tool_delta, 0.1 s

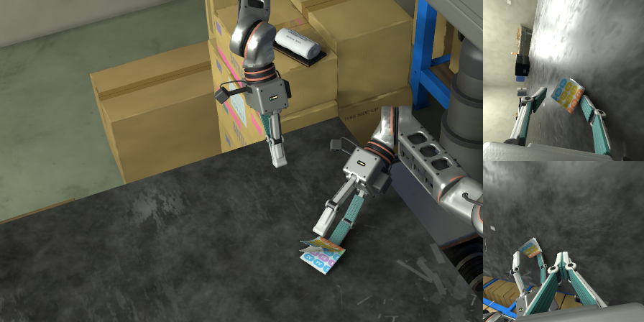R -6 1106 1170, 15 93 -35, -37 38 85, 0. L 87 1177 1015, -58 49 -65, 32 87 36, 82. Camera 1227, -5 69 73, 100 8 0

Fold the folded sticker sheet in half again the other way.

R501500500500500500501 L499483508488500500539
